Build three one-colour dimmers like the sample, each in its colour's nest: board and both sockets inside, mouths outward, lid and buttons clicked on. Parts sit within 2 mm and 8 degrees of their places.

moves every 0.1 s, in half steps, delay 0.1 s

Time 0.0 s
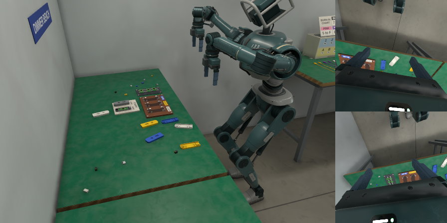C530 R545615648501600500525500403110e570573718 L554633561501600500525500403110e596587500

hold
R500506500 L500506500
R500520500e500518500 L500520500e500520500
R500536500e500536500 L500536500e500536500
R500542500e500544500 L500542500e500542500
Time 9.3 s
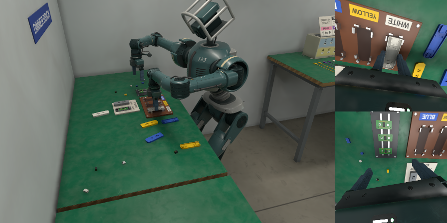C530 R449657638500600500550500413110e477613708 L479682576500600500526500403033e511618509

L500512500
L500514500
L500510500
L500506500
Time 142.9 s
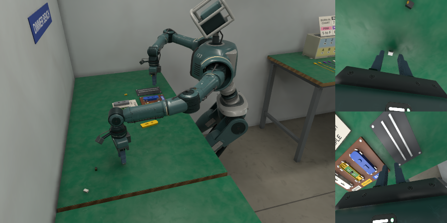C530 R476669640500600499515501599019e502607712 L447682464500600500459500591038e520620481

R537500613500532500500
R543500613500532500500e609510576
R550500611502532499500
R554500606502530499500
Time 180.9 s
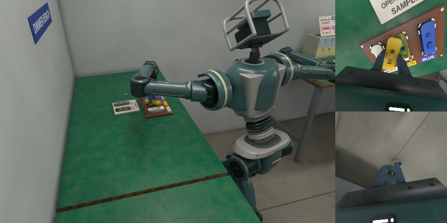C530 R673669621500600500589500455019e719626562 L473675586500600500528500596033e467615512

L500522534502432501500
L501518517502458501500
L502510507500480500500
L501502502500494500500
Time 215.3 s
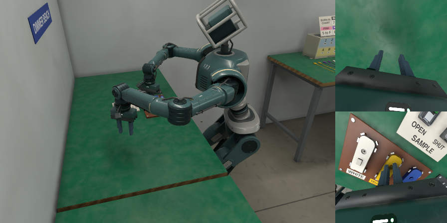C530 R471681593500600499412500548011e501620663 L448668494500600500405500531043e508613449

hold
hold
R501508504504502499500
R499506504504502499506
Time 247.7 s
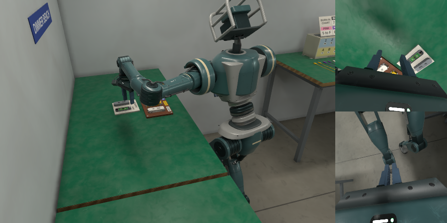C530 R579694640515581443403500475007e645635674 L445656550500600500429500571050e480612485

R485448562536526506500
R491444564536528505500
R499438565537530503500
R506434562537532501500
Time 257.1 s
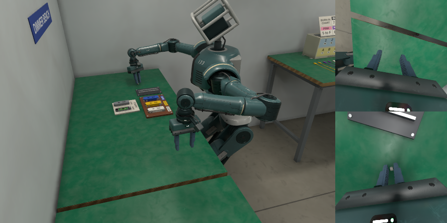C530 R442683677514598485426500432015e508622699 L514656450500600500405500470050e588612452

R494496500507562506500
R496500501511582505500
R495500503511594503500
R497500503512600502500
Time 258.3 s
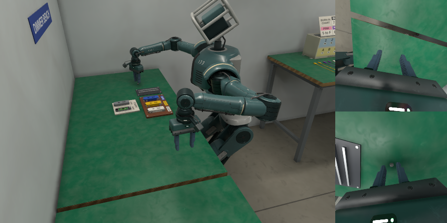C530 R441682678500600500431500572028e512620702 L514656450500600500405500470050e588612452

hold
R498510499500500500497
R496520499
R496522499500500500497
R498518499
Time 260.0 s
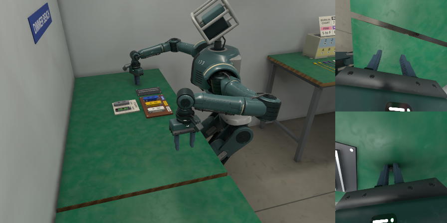C530 R440688678500600500430500572014e511622702 L514656450500600500405500470050e588612452

R500500500500500500497
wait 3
R500494500498500501500
R500488500495500503500
R500486500488500511500
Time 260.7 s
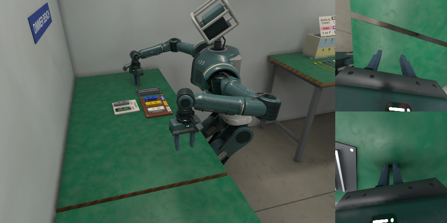C530 R440687678499600499430500572011e512622702 L514656450500600500405500470050e588612452

R500486500482500518500
R500490500479500523500
R500494500475500528500
R500496500471500529500
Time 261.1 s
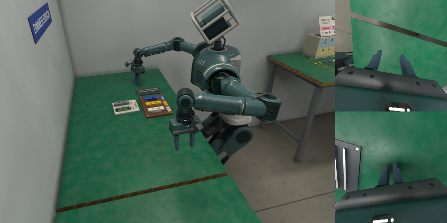C530 R440684678487598487430500572011e519622707 L514656450500600500405500470050e588612452

R500496500468500530500
R500496500467500534500
R501494498466498536500
R501494498467498534500
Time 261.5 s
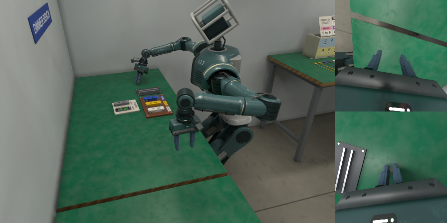C530 R440683678464587466431500572011e532623712 L514656450500600500405500470050e588612452

R498494499467500534500
R499496498468500530500
R501498498471500529500
R500502500475500526500
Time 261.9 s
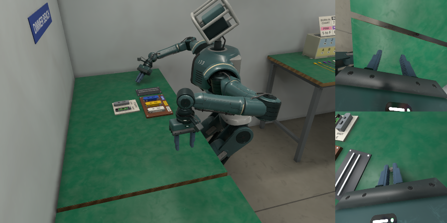C530 R440682677445565447430501572011e541624715 L514656450500600500405500470050e588612452

R499506502481500521500
R498508499487500515500
R498508499493500508500
R500506500
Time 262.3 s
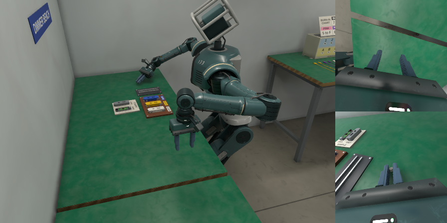C530 R440683678436547439431500572011e543625715 L514656450500600500405500470050e588612452

hold
R501500498
hold
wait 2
R500502500
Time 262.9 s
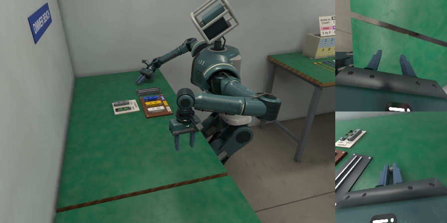C530 R440684678436546439431500572011e543626715 L514656450500600500405500470050e588612452

R500506500
R501510498
R500510500
R500510500
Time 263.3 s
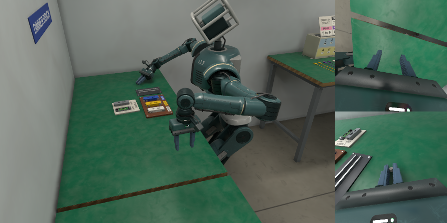C530 R440686677436546439431500572011e543626715 L514656450500600500405500470050e588612452

R500500500
hold
hold
hold
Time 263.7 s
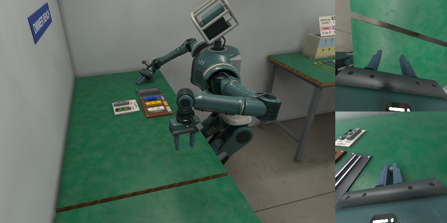C530 R440686677436546439431500572011e542626715 L514656450500600500405500470050e588612452

hold
hold
R499500502500500500513
hold
R500500500
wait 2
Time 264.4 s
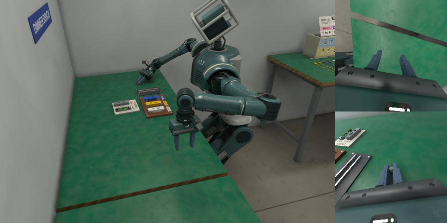C530 R440686678436546439431500572011e542626715 L514656450500600500405500470050e588612452

hold
hold
R502484501
R503466503
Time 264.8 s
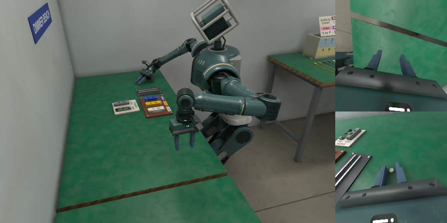C530 R440686678436546439431500572024e542626715 L514656450500600500405500470050e588612452

R503464503501498498500
R502474501501498496500
R500480500507500490500
R500480500515500484500
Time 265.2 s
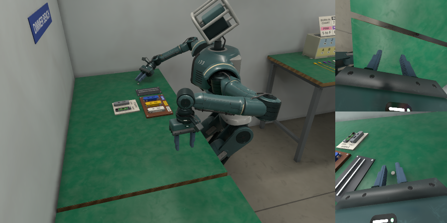C530 R440679678437547438430500572024e545624715 L514656450500600500405500470050e588612452

R502484501521500477500
R501492502525500474500
R501500504529500471500
R503502505533500468500
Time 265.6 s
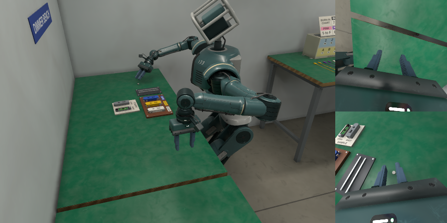C530 R441676678446565446430501571024e544623715 L514656450500600500405500470050e588612452

R503500505533502466500
R502500507534502464500
R501502504534502464500
R501502502533500466500
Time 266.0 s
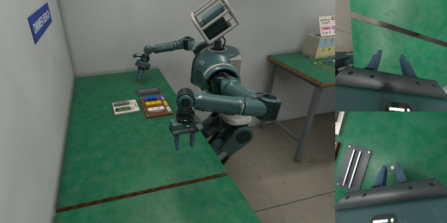C530 R441676679466587465430501572024e534623713 L514656450500600500405500470050e588612452

R503502503532500470500
R503502503529500471500e443488475
R501508502525500474500
R501514502521500479500
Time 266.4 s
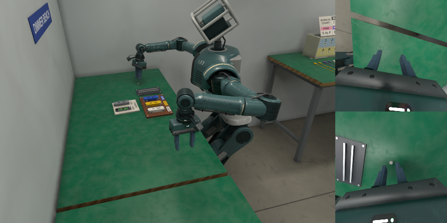C530 R442676680488598488431501572024e521622708 L514656450500600500405500470050e588613452

R502522501515500486500
R502520501509500492500
R502514501
R500506500501500498500
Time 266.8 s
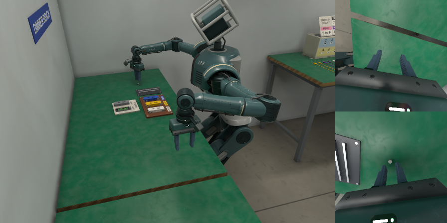C530 R442680680499600499431500572024e514622704 L514656450500600500405500470050e588613452

hold
hold
R497512495500500500497
R497524491500498500497
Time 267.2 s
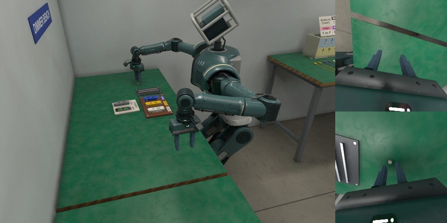C530 R442681680500600500431501572024e514622703 L514656450500600500405500470050e588613452

R496524493
R499518498
R500512500
R500508500
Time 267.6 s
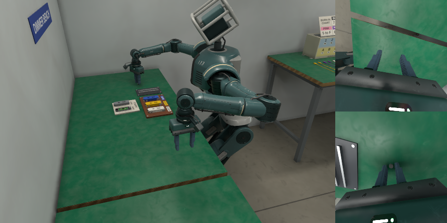C530 R441686679501600500430501571021e513624703 L514656450500600500405500470050e588613452

hold
R500502500
R500500500499500502487
hold
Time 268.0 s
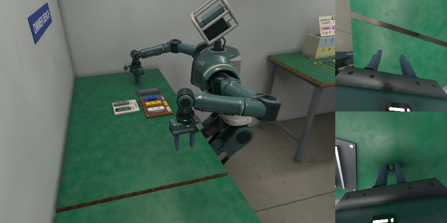C530 R442687679500600500430501571021e513624703 L514656450500600500405500470050e588613452

hold
hold
hold
hold
R501482498
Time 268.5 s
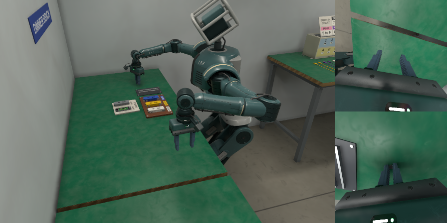C530 R442687679500600499430500572011e513624703 L514656450500600500405500470050e588613452

R503460490500502500500
R512442460500506500500
R524438428500508500500
R532454401500512500500
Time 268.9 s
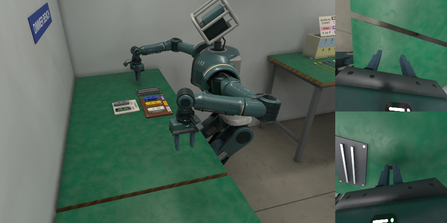C530 R443677673500600499432500574011e513622703 L514656450500600500405500470050e588613452

R535480389501516498500
R537496382501518498500
R539500378500518500500
R538500380500516500500
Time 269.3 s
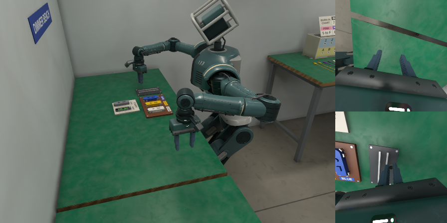C530 R451673648500600500441500581011e508621700 L514656450500600500405500470050e588613452

R537500382498516499500e453496455
R539500378498518499500e448492445
R538500380500518500500e446496436
R539502382500516500500
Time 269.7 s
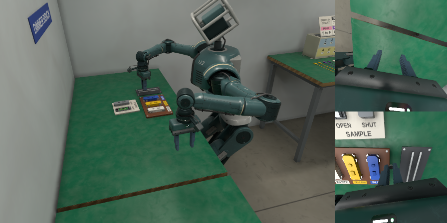C530 R460673621500600500452500588011e498620689 L514656450500600500405500470050e588612452

R538500380498516499500
R538500380498516499500
R538502380498518499500
R536506386499518502500
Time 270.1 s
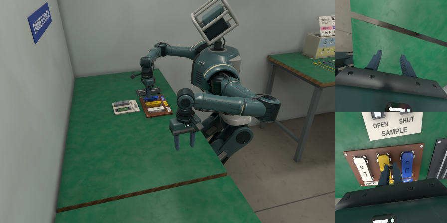C530 R469673595500600500463500593011e486621671 L514656450500600500405500470050e588613452

R534514393499514502500
R525522422498510499500
R515524458498508499500
R505516483
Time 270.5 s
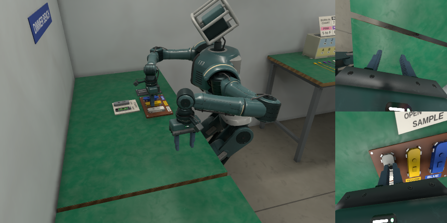C530 R475676575500600500473500596011e480622651 L514656450500600500405500470050e588613452

R501506496
hold
hold
R501502504
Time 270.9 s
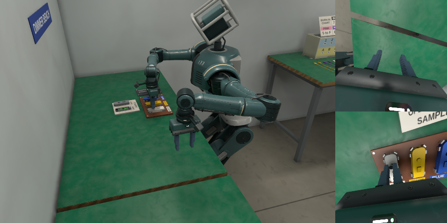C530 R476678574500600500474500597011e480624649 L514656450500600500405500470050e588613452

R505504506
R505506506
R501508502
hold
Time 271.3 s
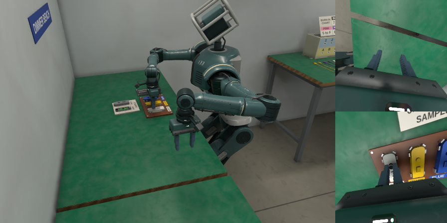C530 R476679575500600500474500597011e480624650 L514656450500600500405500470050e588613452

hold
hold
R501502498
R499506498
R498508499
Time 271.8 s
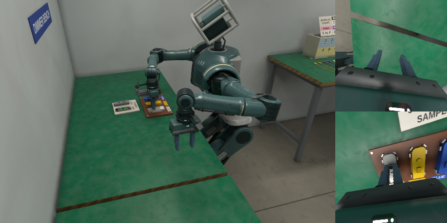C530 R476679575500600500474500597011e480625650 L514656450500600500405500470050e588613452

R500506500
R500506500
R500508500
R500510500
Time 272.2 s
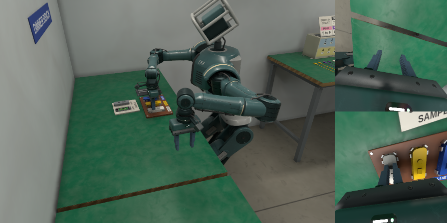C530 R476680575500600500474500597011e480625650 L514656450500600500405500470050e588613452

R500512500
hold
hold
R500506500
R500500500500500500507
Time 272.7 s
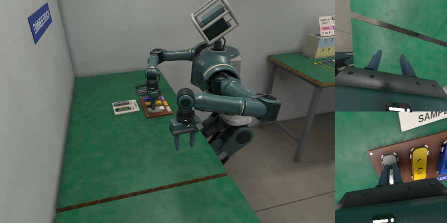C530 R476681575500600500474500597011e480625650 L514656450500600500405500470050e588613452

hold
hold
hold
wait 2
R500482500
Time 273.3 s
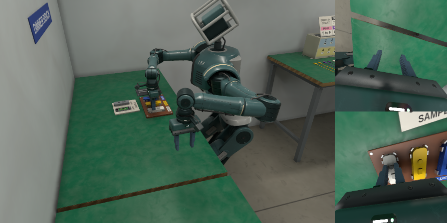C530 R476681575500600500474500597018e480625650 L514656450500600500405500470050e588613452

R501458502500500500540
R506426508500500500540
R509402517501500498540
R519400535501500498533
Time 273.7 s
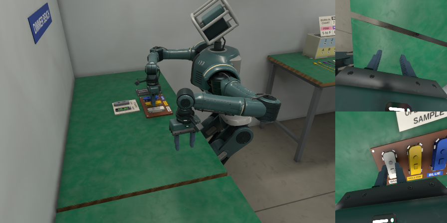C530 R477672575500600500474500597027e480621651 L514656450500600500405500470050e588613452

R528414552
R529448550
R521480540
R510496522
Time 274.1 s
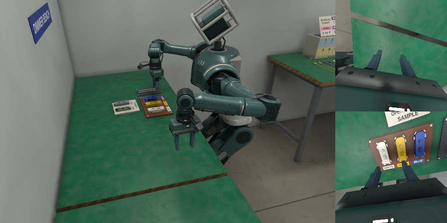C530 R482654585500600499474500597060e482612659 L514656450500600500405500470050e588613452

R504500507
hold
hold
hold
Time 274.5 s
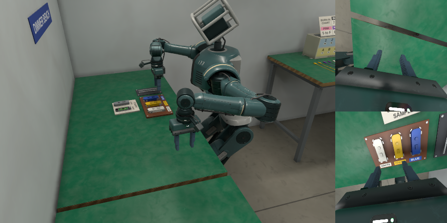C530 R483653587500600500474500597060e483612662 L514656450500600500405500470050e588613452

hold
hold
hold
hold
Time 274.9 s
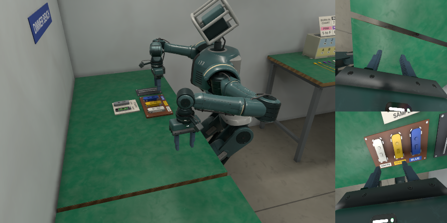C530 R483653587500600500474500597060e483612662 L514656450500600500405500470050e588613452

hold
hold
hold
hold
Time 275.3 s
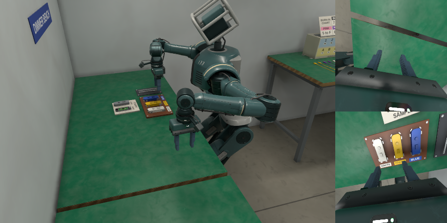C530 R483653587500600500474500597060e483612662 L514656450500600500405500470050e588613452

done
